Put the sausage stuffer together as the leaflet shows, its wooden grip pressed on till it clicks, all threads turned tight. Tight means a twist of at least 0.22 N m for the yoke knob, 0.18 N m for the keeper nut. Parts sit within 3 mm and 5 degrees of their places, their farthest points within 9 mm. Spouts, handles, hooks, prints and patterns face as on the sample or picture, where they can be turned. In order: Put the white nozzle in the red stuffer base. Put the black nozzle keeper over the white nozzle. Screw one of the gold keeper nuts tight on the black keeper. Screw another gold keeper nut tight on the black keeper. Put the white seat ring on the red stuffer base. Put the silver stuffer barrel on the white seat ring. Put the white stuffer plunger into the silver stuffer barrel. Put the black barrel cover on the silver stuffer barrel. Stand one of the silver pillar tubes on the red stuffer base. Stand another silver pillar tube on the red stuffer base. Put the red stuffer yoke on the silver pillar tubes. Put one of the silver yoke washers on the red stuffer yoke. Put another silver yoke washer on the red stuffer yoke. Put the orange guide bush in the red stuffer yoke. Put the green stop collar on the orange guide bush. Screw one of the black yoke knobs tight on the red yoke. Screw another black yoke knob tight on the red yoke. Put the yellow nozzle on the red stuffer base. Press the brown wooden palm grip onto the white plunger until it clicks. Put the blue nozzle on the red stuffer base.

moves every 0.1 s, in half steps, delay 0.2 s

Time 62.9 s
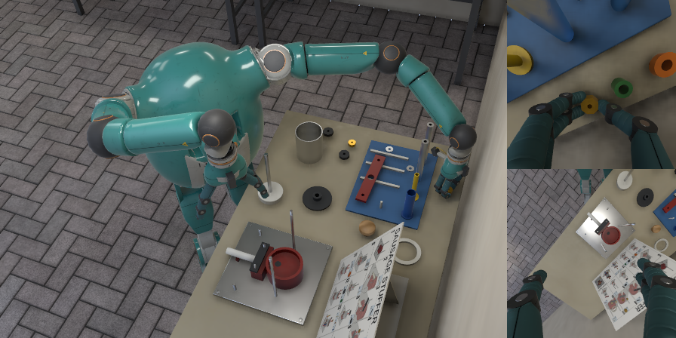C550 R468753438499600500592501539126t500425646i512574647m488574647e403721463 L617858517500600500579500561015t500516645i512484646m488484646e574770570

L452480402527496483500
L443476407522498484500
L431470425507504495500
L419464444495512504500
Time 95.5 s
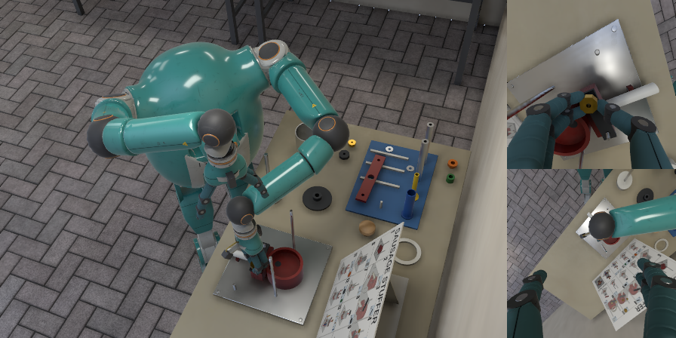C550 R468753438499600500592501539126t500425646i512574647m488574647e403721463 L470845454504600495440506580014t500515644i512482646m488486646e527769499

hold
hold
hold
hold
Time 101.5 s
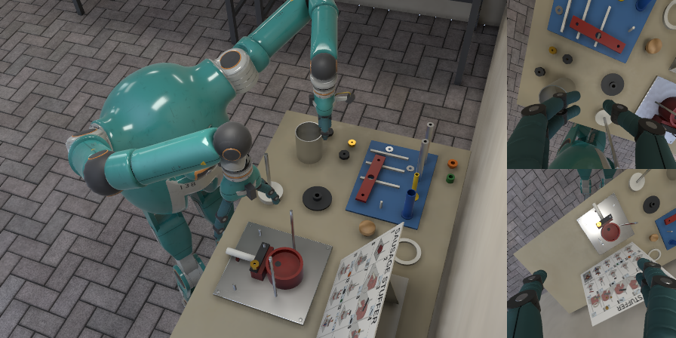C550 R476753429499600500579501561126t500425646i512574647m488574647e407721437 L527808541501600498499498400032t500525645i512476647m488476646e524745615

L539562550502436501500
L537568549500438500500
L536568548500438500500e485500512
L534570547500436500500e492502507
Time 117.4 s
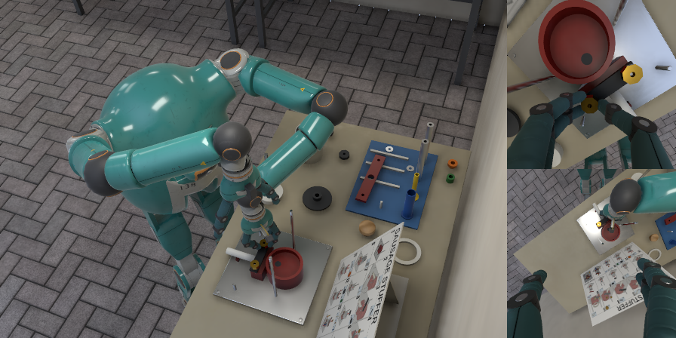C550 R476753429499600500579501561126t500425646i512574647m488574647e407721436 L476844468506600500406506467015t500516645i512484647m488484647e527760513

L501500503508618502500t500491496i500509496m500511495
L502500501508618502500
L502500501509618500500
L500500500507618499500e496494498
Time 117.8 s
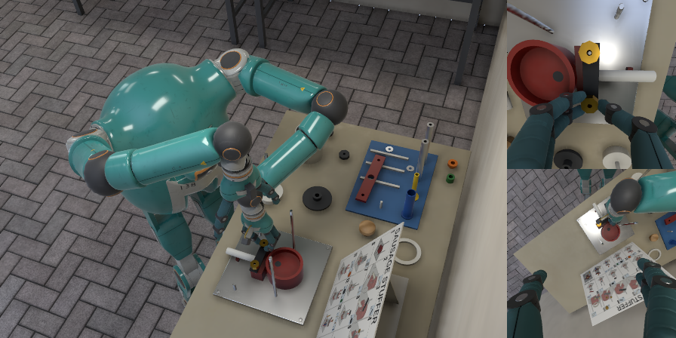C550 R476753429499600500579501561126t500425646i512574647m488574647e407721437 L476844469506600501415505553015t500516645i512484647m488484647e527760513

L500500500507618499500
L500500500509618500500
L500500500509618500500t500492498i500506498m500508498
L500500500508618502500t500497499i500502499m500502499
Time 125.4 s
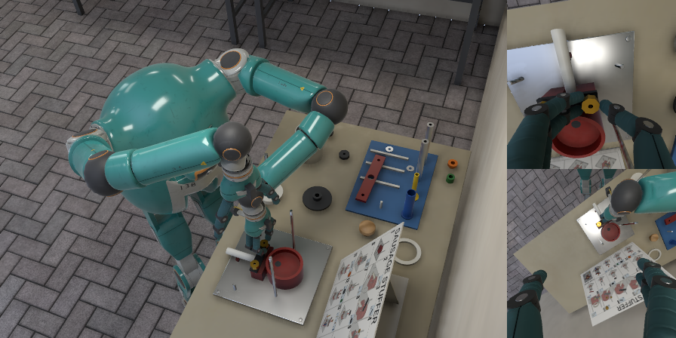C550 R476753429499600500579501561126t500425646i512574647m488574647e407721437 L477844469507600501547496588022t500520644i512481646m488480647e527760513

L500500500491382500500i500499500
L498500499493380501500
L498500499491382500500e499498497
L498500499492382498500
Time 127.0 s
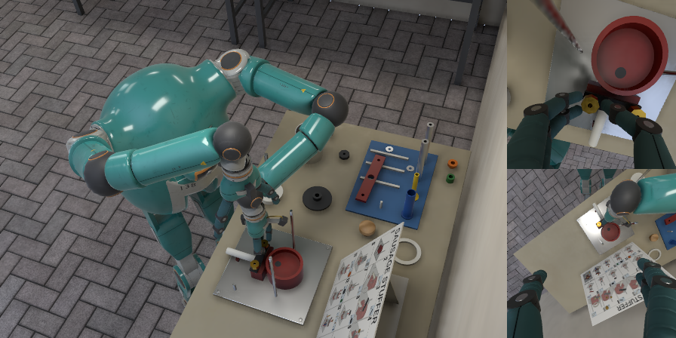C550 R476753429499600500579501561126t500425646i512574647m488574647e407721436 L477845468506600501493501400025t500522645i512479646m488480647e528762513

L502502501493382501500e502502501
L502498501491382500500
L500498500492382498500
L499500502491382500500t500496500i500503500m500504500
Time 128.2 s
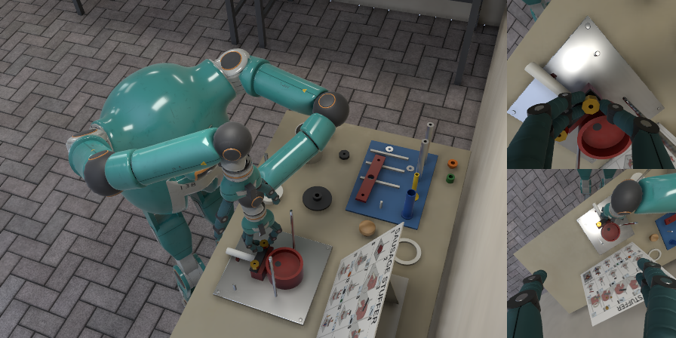C550 R476753429499600500579501561126t500425646i512574647m488574647e407721436 L477844469506600501594494533018t500518645i512483646m488484646e528763514

L500500500503550499500
L498500499506594501500
L499500497509614500500t500492497e497492496
L499500497509616500500
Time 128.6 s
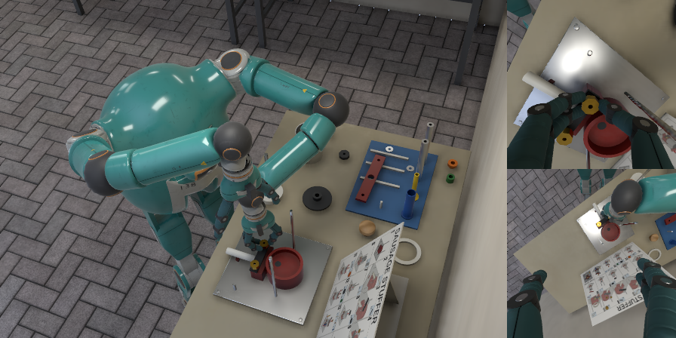C550 R476753429499600500579501561126t500425646i512574647m488574647e407721437 L477844469506600500600494508016t500517645i512484646m488484646e528763514

L498500499508618502500
L498500499508618502500
L498500499509618500500e496494498
L498500499509618500500t500490497i500506498m500507498
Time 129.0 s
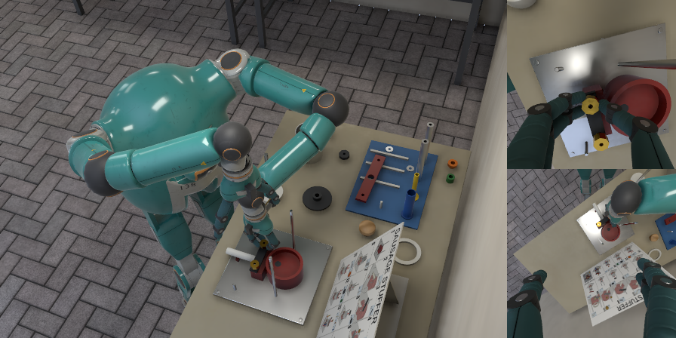C550 R476753429499600500579501561126t500425646i512574647m488574647e407721436 L477844468506600501569496428016t500517645i512484646m488484646e528762514

L497500501508618502500t500492497i500505498m500506498
L497500501508616502500
L497500501507618499500t500492497i500506498m500507498e497494496
L497500501507618499500t500491497i500507498m500508498
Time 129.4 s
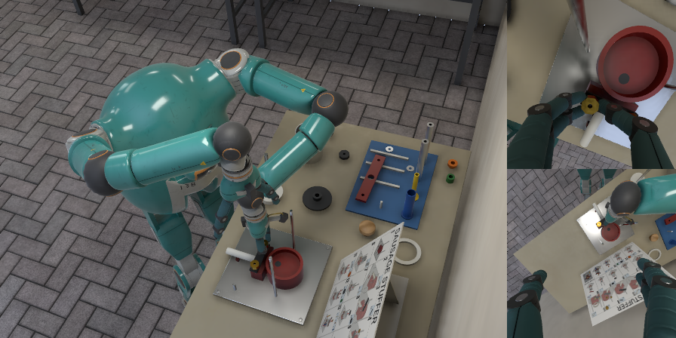C550 R476753429499600500579501561126t500425646i512574647m488574647e407721437 L477845468506600501488501401016t500517645i512484646m488484646e527762513

L499500502509618500500t500490496m500509497
L499500502509618500500
L499500502509618500500i500508497e498494499
L501500503509618500500
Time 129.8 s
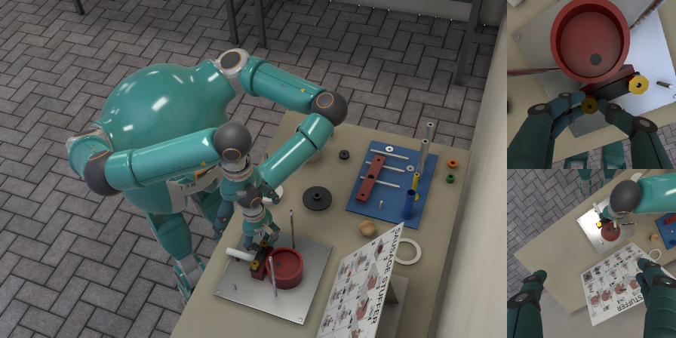C550 R476753429499600500579501561126t500425646i512574647m488574647e407721437 L476845468506600500415505447015t500516645i512484646m488484647e527761513

L501500503509618500500
L501500503509618500500
L502500501509618500500e500494500
L502500501508618502500
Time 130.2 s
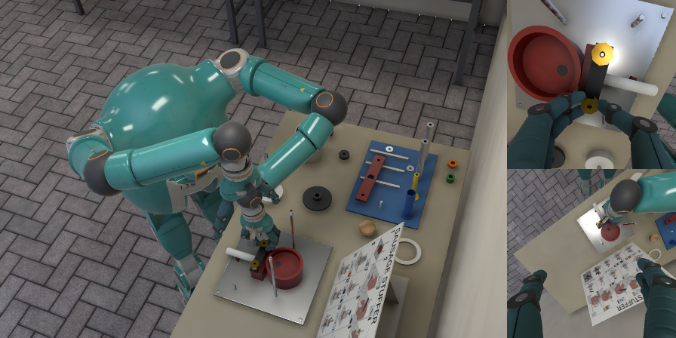C550 R476753429499600500579501561126t500425646i512574647m488574647e407721437 L476845469506600501406506533015t500516644i512484646m488484647e527761513

L502500501508618502500
L502500501509618500500
L503500499507618499500e496494498
L501500498509618500500t500493498i500506498m500508497
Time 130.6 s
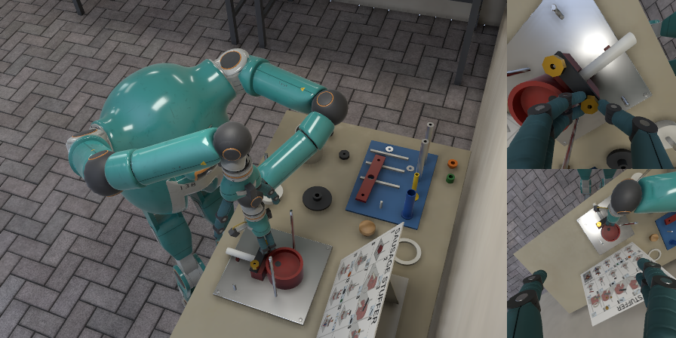C550 R476753429499600500579501561126t500425646i512574647m488574647e407721437 L476845469506600501466501594015t500516645i512484646m488484647e527760513

L501500498509618500500t500497499i500502499m500502499
L501500498508608502500t500500499i500499500m500499500
L500500500504568500500t500501499i500497500m500497500
L500500500t500502499i500497500m500497500
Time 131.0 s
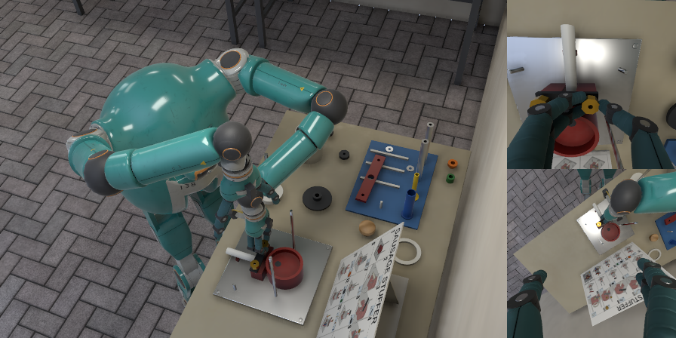C550 R476753429499600500579501561126t500425646i512574647m488574647e407721437 L477845469506600501551496586017t500518645i512484646m488484647e527760513

L500500500500504500500t500501500
Lm500498500
Lm500499500
L500500500500492500500
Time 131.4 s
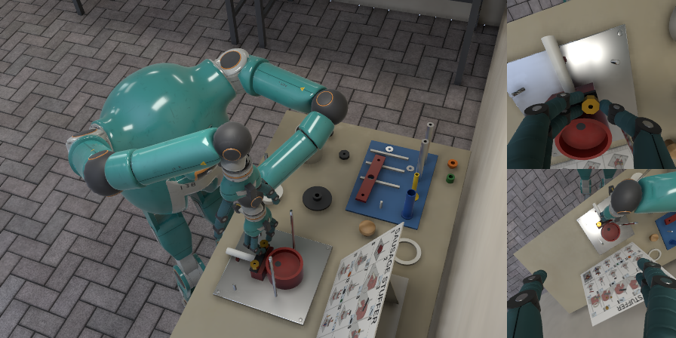C550 R476753429499600500579501561126t500425646i512574647m488574647e407721437 L477845469506600501567495574022t500520645i512481646m488481647e527760513

L500500500497450501500t500501500m500499500e499496497
L497500501494406499500i500499501
L497500501492388498500t500501501
L498500499491384500500
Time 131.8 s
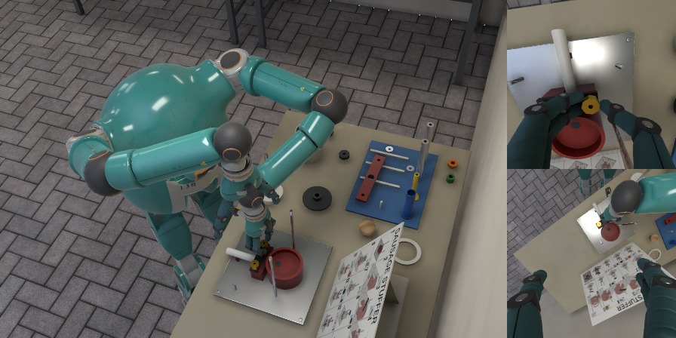C550 R476753429499600500579501561126t500425646i512574647m488574647e407721436 L477845469506600501546496589023t500520645i512481646m488480647e527759513

L500502500491382500500t500501500e499500502
L500500500492382498500t500501500
L498498499492384498500
L498502499491382500500
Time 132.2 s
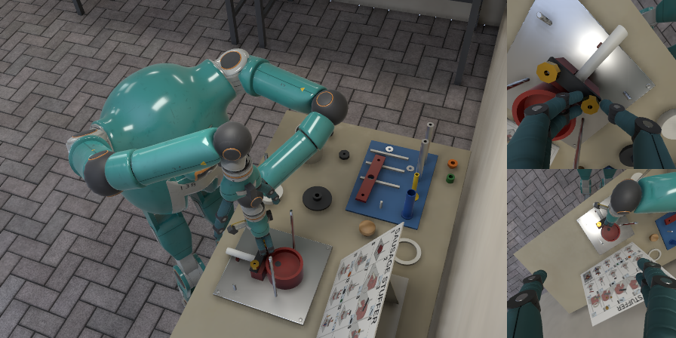C550 R476752429499600499579501561126t500425646i512574647m488574647e407721436 L477845469506600501461502592024t500521645i512480647m488479647e527760513

L499500497491382500500e500500500
L500500500491382500500
L500500500491382500500
L500502500491382500500
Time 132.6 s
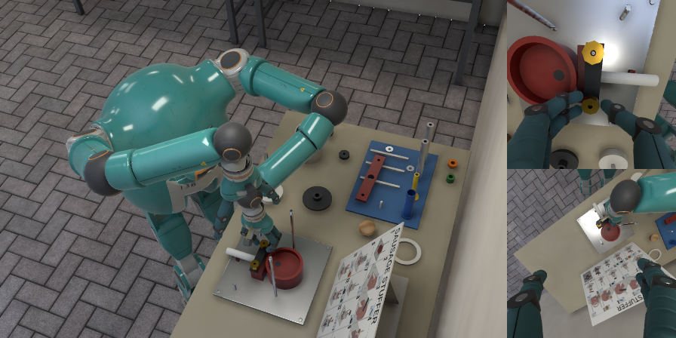C550 R476753429499600500579501561126t500425646i512574647m488574647e407721437 L476845468506600501404506528025t500522645i512480647m488479647e527760513

L501500498492384498500e499498497
L501500498494384499500
L501500498491382500500
L503500499491382500500e501500503
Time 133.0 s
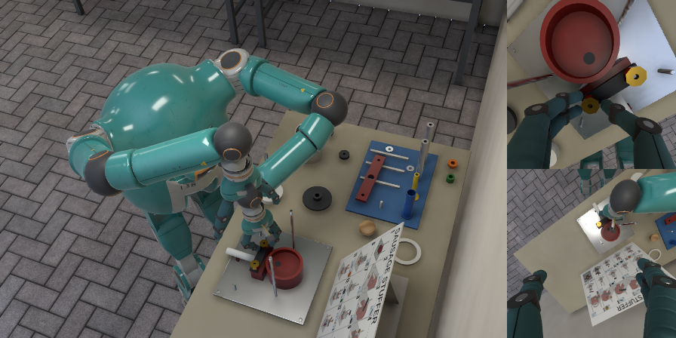C550 R476753429499600500579501561126t500425646i512574647m488574647e407721437 L476845468506600501418506443025t500522645i512480647m488479647e527761513

L502500501491382500500
L500500500492382498500
L502500501494382499500
L503498499491384500500e502498501
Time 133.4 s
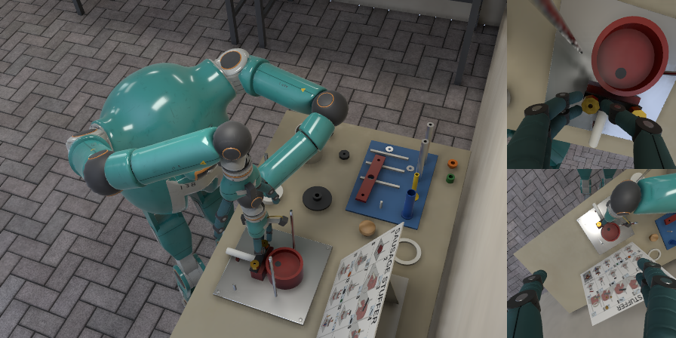C550 R476753429499600500579501561126t500425646i512574647m488574647e407721437 L477845468506600500493501400025t500522645i512480647m488479647e527761513

L502500501491382500500
L499500502491382500500
L500500500492382498500
L500500500492382498500t500496500i500504500m500504500e500500500
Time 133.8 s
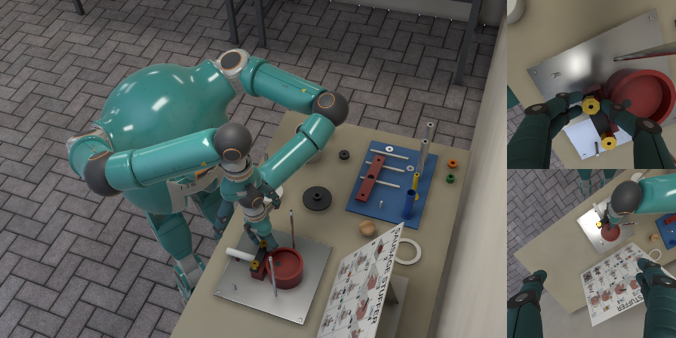C550 R476753429499600500579501561126t500425646i512574647m488574647e407721436 L477845468506600501573496432025t500522645i512480647m488479647e528762514

L499500502491382500500t500495500i500505500m500505500
L499500502493390501500i500505500m500505500
L499502502496432500500t500501500i500505500m500505500
L500500500498476499500t500501500i500499500m500502500
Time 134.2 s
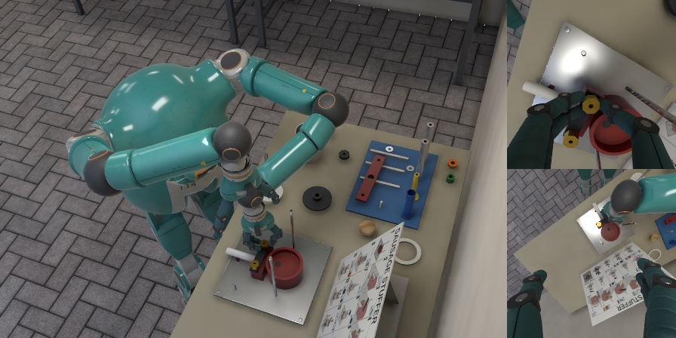C550 R476753429499600500579501561126t500425646i512574647m488574647e407721437 L477845468506600500599494513019t500519646i512483647m488483647e528763514

Lt500491497i500505498m500506498
Lt500482493i500511495m500511495
L502500501502508501500t500477490i500516494m500516493
L500500500504548502500t500484494i500511496m500511496e498492499
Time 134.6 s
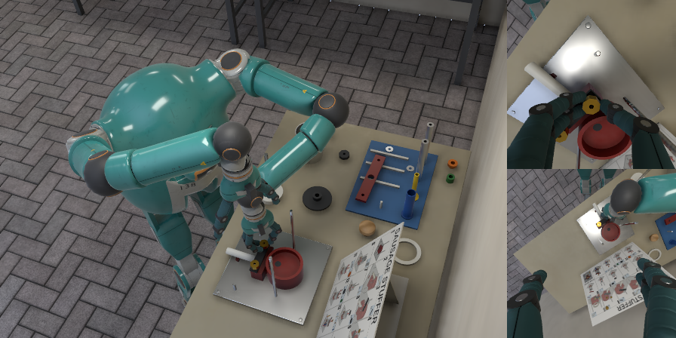C550 R476753429499600500579501561126t500425646i512574647m488574647e407721436 L477845469507600501594494533017t500518645i512485646m488485647e528763514

L500500500506592501500t500486494
L498500499507614499500
L499500497509616500500
L498500499509616500500
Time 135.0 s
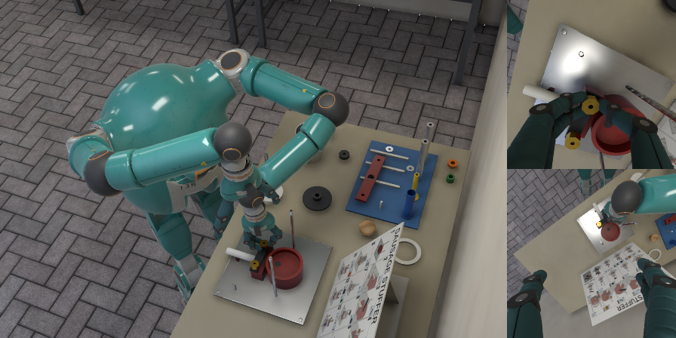C550 R476753429499600500579501561126t500425646i512574647m488574647e407721436 L477845468506600501599494487015t500517645i512485646m488485646e528762514

L498500499508616502500e496492498
L498500499508616502500
L498500499509618500500t500484493i500512495m500512495
L497500501507618499500t500486494i500511496m500511496
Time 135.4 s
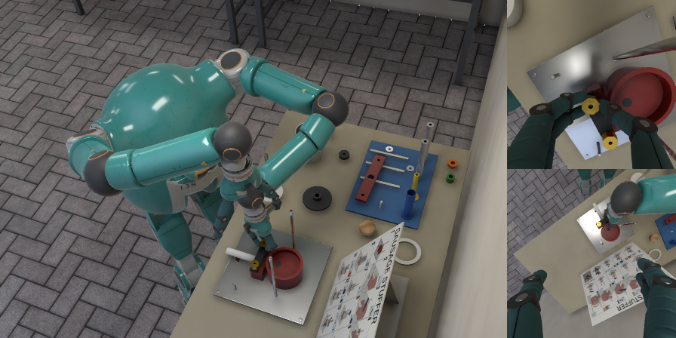C550 R476753429499600500579501561126t500425646i512574647m488574647e407721436 L477845468506600501553498415015t500517645i512485646m488485646e528762513

L497498501508616502500t500485494i500512496
L497498501508616502500t500483493i500514495m500513495e499494497
L497500501509616500500t500481492i500516494m500515494
L497500501507616499500t500483493i500515494m500514494
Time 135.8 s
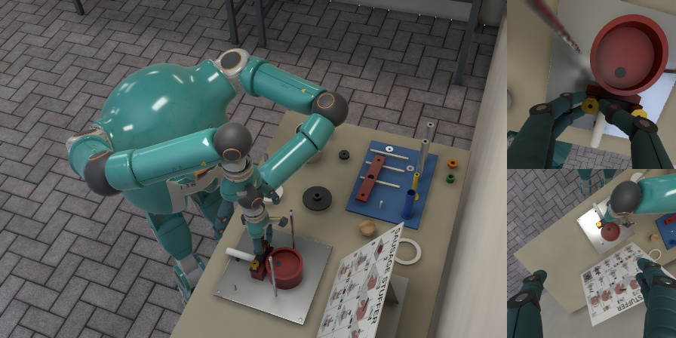C550 R476753428499600500579501561126t500425646i512574647m488574647e407721437 L477845468506600501468503405015t500517645i512485647m488485647e527762513

L499498502509616500500t500486494i500513495m500512495
L499498502509616500500t500488495i500512495m500512495e497494501
L499500502509612500500
L499500502506590501500
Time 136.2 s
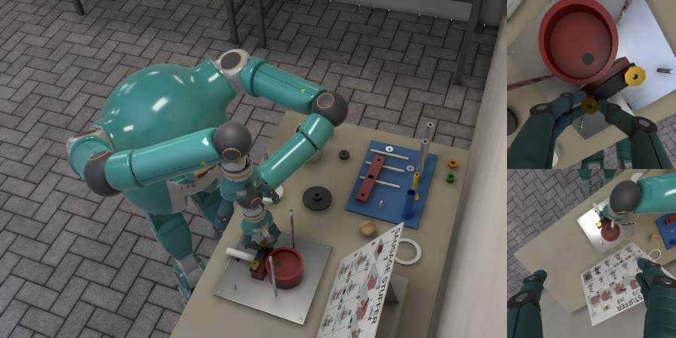C550 R476753429499600500579501561126t500425646i512574647m488574647e407721436 L476845468506600501407506464014t500516645i512485647m488485647e527761513

L499498502504568500500
L501498503504558500500
L500498500504554500500t500487495i500513495m500513495
L500498500504554500500t500485493i500515493m500514494
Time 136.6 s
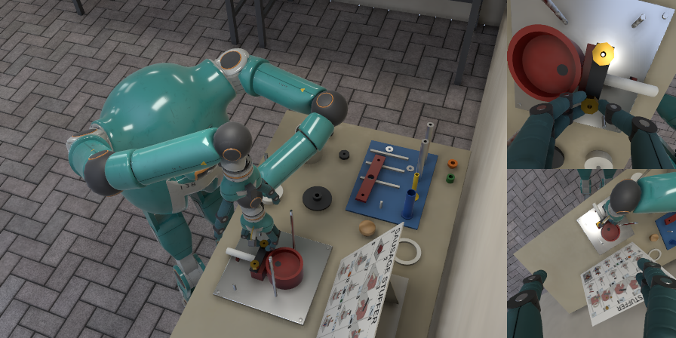C550 R476753429499600500579501561126t500425646i512574647m488574647e407721437 L476845469506600501404506526014t500516645i512485647m488485647e527761513

L500498500503554499500t500483492i500516493m500516493e498492499
L500498500503554499500t500482492i500517493m500517493
L500498500503552499500
L500498500502540501500m500516493
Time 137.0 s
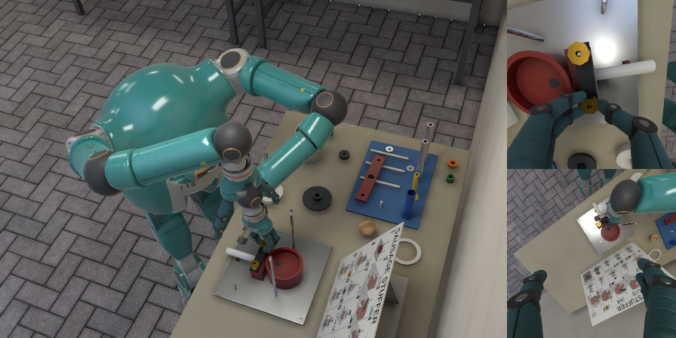C550 R476753429499600500579501561126t500425646i512574647m488574647e407721437 L476845469506600501422504562014t500516645i512485646m488485647e527760513

L500498500502528501500
L498498499503522499500
L500500500500494500500
hold
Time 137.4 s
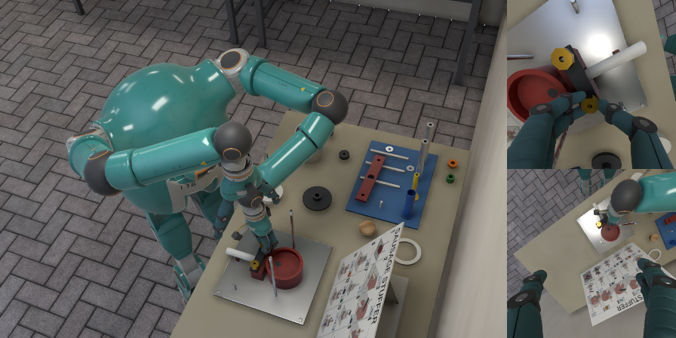C550 R476753429499600500579501561126t500425646i512574647m488574647e407721437 L477845469506600501441503581014t500516645i512484647m488486646e527760513

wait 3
Lt500488495i500512495m500510496
L500500500500502500500t500497499i500503499m500502499
Lt500501500i500499500m500499500
L500498500t500502500i500498500m500498500
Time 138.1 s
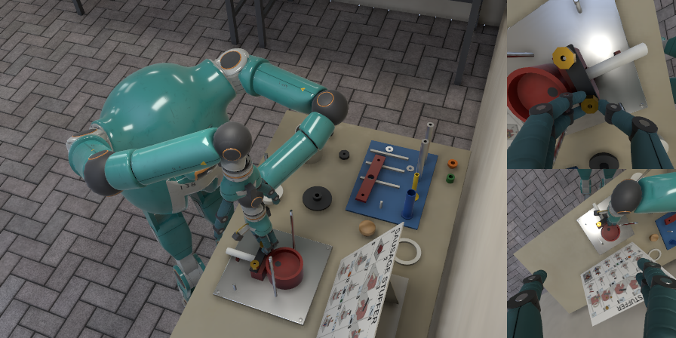C550 R476753429499600500579501561126t500425646i512574647m488574647e407721437 L477845469506600501437503578014t500516645i512484647m488486647e527761513

L498486499t500503500i500497500m500497500
L498474499t500503500i500497500m500496500
L500470500
L500476500t500501500i500498500m500497500
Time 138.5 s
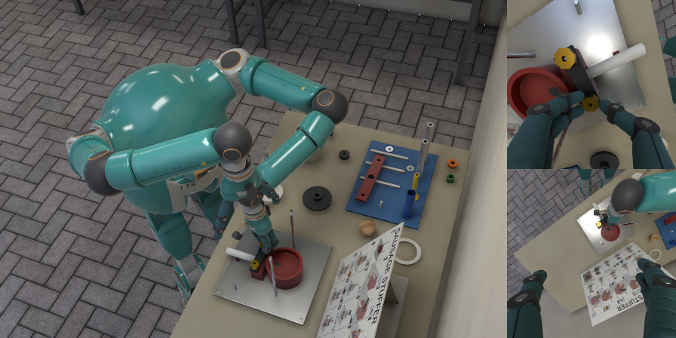C550 R476753429499600500579501561126t500425646i512574647m488574647e407721437 L476843469506600501438503578021t500520645i512481647m488482647e527760514

L500486500t500501500
hold
hold
hold
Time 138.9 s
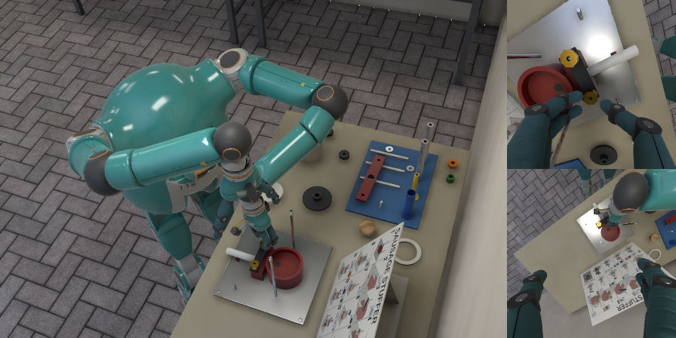C550 R476753429499600500579501561126t500425646i512574647m488574647e407721437 L476839469506600501438503578025t500522645i512479647m488479647e527757514

Lt500503501i500497500m500497500
Lt500516505i500485504m500485504
Lt500533505i500467504m500467504
Lt500544500i500456500m500456500
Lt500535496i500466496m500466496
Li500478495m500478495
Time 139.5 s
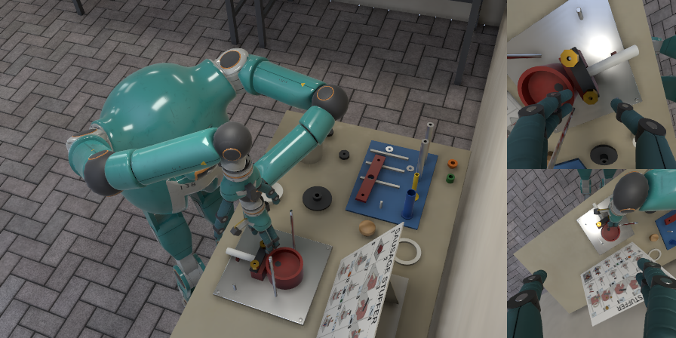C550 R476753429499600500579501561126t500425646i512574647m488574647e407721437 L476839469506600501438503578072t500545651i512456652m488456652e528757514

Lt500511497
Lt500506498
Lt500503499
L505486498499500502500t500491500i500508500m500508500
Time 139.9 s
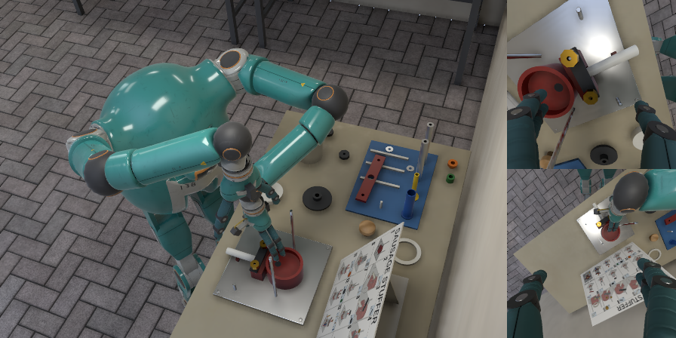C550 R476753429499600500579501561126t500425646i512574647m488574647e407721437 L476839469506600501438503578126t500574646i512427647m488427647e528757514

L515466497495500506500t500487500i500512500m500512500
L533446497493504512500t500489500i500511500m500511500
L555432499499508520500t500492499i500510499m500510499
L574436505503504524500t500494500i500511500m500510500
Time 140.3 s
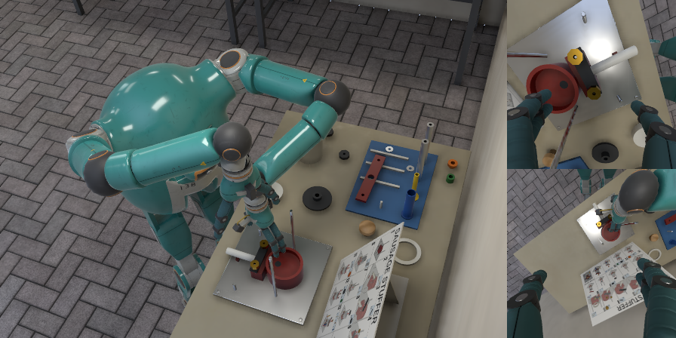C550 R476753428499600500579501561126t500425646i512574647m488574647e407721437 L479834468503600498438503579111t500565646i512437647m488436647e529755517

L590454513509496530500t500494500i500511500m500511500
L598476520512486533500t500494500i500512500m500511500
L602494524510474532500t500493500i500511496m500511497e528518571
L603508527509462530500t500492500i500511491m500511492e524518567
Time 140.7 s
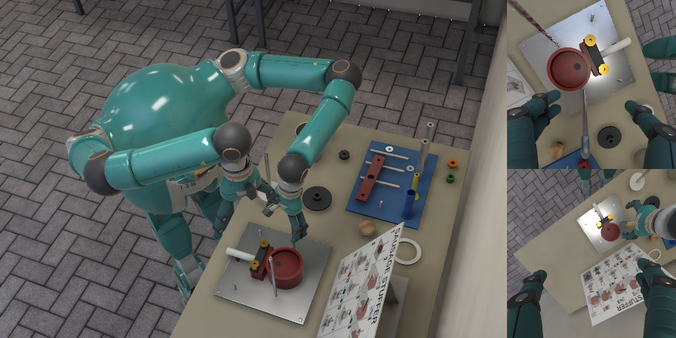C550 R476753429499600500579501561126t500425646i512574647m488574647e407721437 L496822470483598502439488578091t500557646i512449647m488449647e538753533

L601518526509454525500t500491500i500513485m500513486e518522559
L601528524509452518500t500491497i500511488m500512487e513524548
L599528518506452510500t500491493i500510493m500510492e509518539
L595538516507454504500t500491490i500510498m500510497e506516528
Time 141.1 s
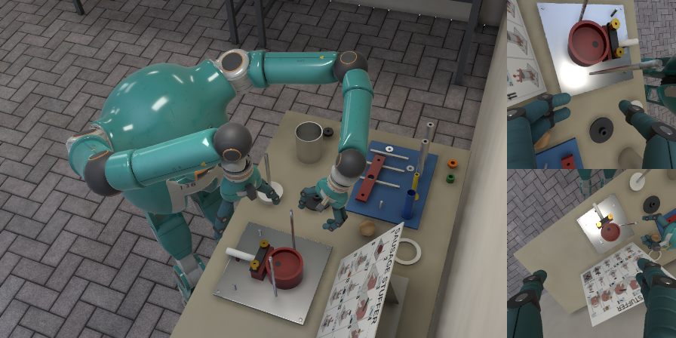C550 R476753429499600500579501561126t500425646i512574647m488574647e407721436 L518824475461592500423468556064t500547646i512467635m488466636e544758547

L592544514508456497500t500488487i500506499m500506499
L590544509508460493500t500490490i500506499m500506499
L588550504509466487500t500492494
L584554495508476480500t500494498i500502500
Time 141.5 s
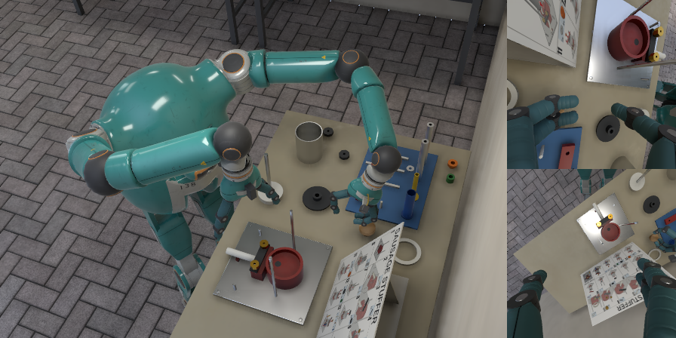C550 R476753429499600500579501561126t500425646i512574647m488574647e407721437 L539832478461592492410464525040t500533633i512476631m488476631e545762554

L582558486509484475500t500495500m500501500
L576560476510494469500t500495500
L565558466510504464500t500495499i500502499m500502499
L551548463511508467500t500498500i500501500m500501500
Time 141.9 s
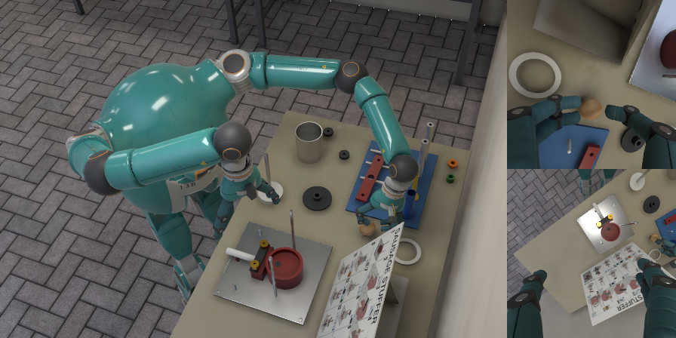C550 R476753429499600500579501561126t500425646i512574647m488574647e407721437 L557845476476597492403477507029t500525629i512479631m488479630e545767549

L535532468509510473500t500498499i500502499m500502499
L518518478505508482500t500500501i500499501m500499501
hold
L501502498
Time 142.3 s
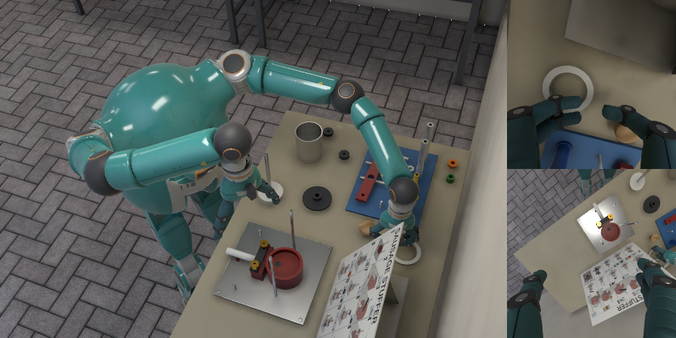C550 R476753428499600500579501561126t500425646i512574647m488574647e407721437 L568854469497600500401497512025t500522629i512480630m488480630e541773535

hold
hold
L496520498501500498500
L497536496
L497540496
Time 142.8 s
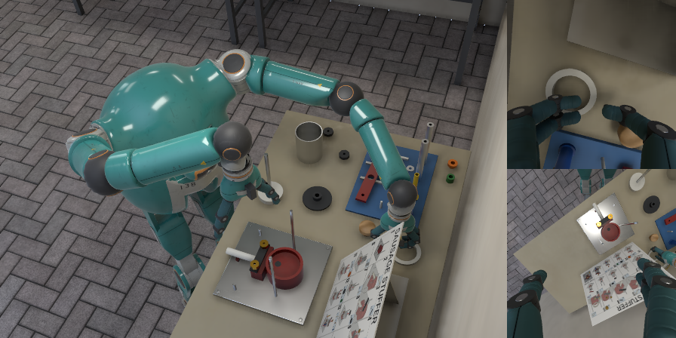C550 R476753429499600500579501561126t500425646i512574647m488574647e407721437 L568855468499600500401499512026t500522630i512479631m488479631e540773534

L499530497
L500526500
L500524500t500495500i500505500m500504500
L500514500500502500500m500505500
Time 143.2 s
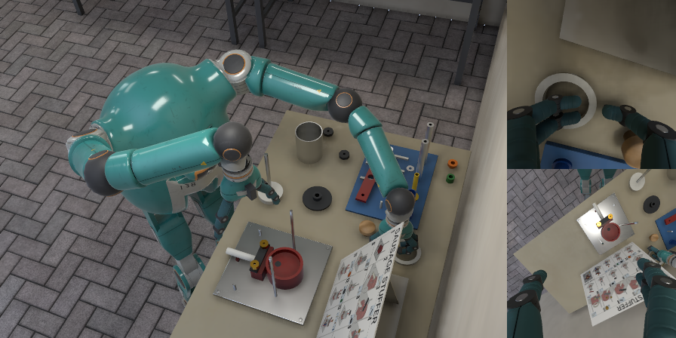C550 R476753429499600500579501561126t500425646i512574647m488574647e407721437 L568862468500600500401499512026t500522630i512479631m488479631e539777531

Li500505500m500505500
Lt500497500i500505500m500505500
Li500505500m500505500
Lt500498500i500505500m500505500
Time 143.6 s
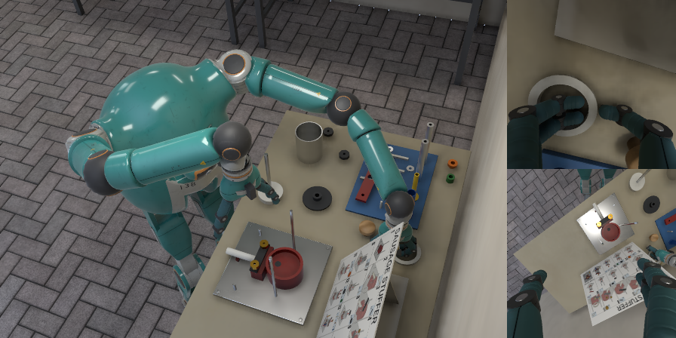C550 R476753429499600500579501561126t500425646i512574647m488574647e407721437 L568865468500600500401500513017t500518629i512484631m488483631e538779531

Lt500497500i500505500m500505500
Lt500502500i500500501m500502500
Lt500499499i500501499m500501499
Lt500496498i500503498m500503498
